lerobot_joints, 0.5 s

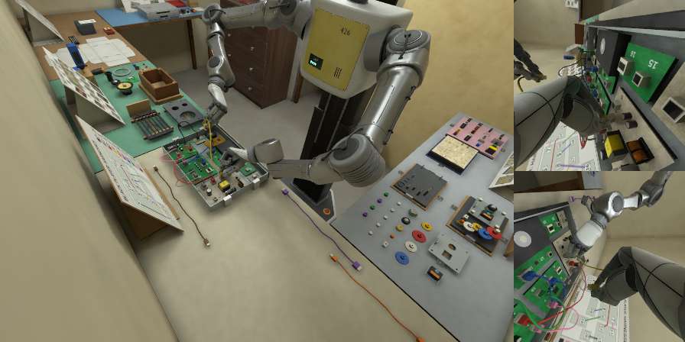R joints 34 73 -71 130 -3 -23 8, 542 -185 191, 75 4 -66, 0 100 5, 0, tips 17 40 134, 18 61 136, 7 48 68, -11 47 60. L joints 65 32 -113 97 -33 -37 61, 561 -51 42, 73 -7 -68, 5 100 -5, 0, tips 16 -38 134, 18 -60 135, 7 -48 68, -11 -47 60. Torso joints 820. Base. Camera 896 491 760, -47 -48 -74, -77 63 7
{"right_j1.pos": 33.9, "right_j2.pos": 72.7, "right_j3.pos": -70.8, "right_j4.pos": 130.1, "right_j5.pos": -3.3, "right_j6.pos": -23.0, "right_j7.pos": 8.1, "right_grip.pos": 0, "right_thumb_x.pos": 16.8, "right_thumb_y.pos": 40.2, "right_thumb_z.pos": 134.3, "right_index_x.pos": 17.7, "right_index_y.pos": 61.2, "right_index_z.pos": 135.9, "right_middle_x.pos": 7.2, "right_middle_y.pos": 48.3, "right_middle_z.pos": 67.9, "right_ring_x.pos": -10.7, "right_ring_y.pos": 47.0, "right_ring_z.pos": 60.0, "left_j1.pos": 64.8, "left_j2.pos": 32.2, "left_j3.pos": -113.5, "left_j4.pos": 97.3, "left_j5.pos": -33.4, "left_j6.pos": -37.5, "left_j7.pos": 60.6, "left_grip.pos": 0, "left_thumb_x.pos": 16.5, "left_thumb_y.pos": -37.6, "left_thumb_z.pos": 133.7, "left_index_x.pos": 18.2, "left_index_y.pos": -59.5, "left_index_z.pos": 135.3, "left_middle_x.pos": 7.3, "left_middle_y.pos": -48.4, "left_middle_z.pos": 67.7, "left_ring_x.pos": -10.8, "left_ring_y.pos": -47.1, "left_ring_z.pos": 60.2, "t1.pos": 819.9, "forward.pos": 0.0, "left.pos": 0.0, "turn_left.pos": 0.0}

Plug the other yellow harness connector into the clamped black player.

{"right_j1.pos": 34.2, "right_j2.pos": 72.7, "right_j3.pos": -70.9, "right_j4.pos": 129.9, "right_j5.pos": -3.1, "right_j6.pos": -22.8, "right_j7.pos": 8.1, "right_grip.pos": 0, "right_thumb_x.pos": 22.5, "right_thumb_y.pos": 81.0, "right_thumb_z.pos": 112.5, "right_index_x.pos": 25.6, "right_index_y.pos": 20.6, "right_index_z.pos": 111.2, "right_middle_x.pos": 7.1, "right_middle_y.pos": 48.0, "right_middle_z.pos": 67.8, "right_ring_x.pos": -10.7, "right_ring_y.pos": 47.1, "right_ring_z.pos": 60.0, "left_j1.pos": 64.3, "left_j2.pos": 32.0, "left_j3.pos": -113.3, "left_j4.pos": 96.1, "left_j5.pos": -33.9, "left_j6.pos": -36.6, "left_j7.pos": 61.0, "left_grip.pos": 0, "left_thumb_x.pos": 23.5, "left_thumb_y.pos": -76.0, "left_thumb_z.pos": 114.6, "left_index_x.pos": 26.5, "left_index_y.pos": -21.2, "left_index_z.pos": 112.1, "left_middle_x.pos": 7.2, "left_middle_y.pos": -48.9, "left_middle_z.pos": 67.0, "left_ring_x.pos": -10.7, "left_ring_y.pos": -47.1, "left_ring_z.pos": 60.3, "t1.pos": 819.3, "forward.pos": 0.0, "left.pos": 0.0, "turn_left.pos": 0.0}
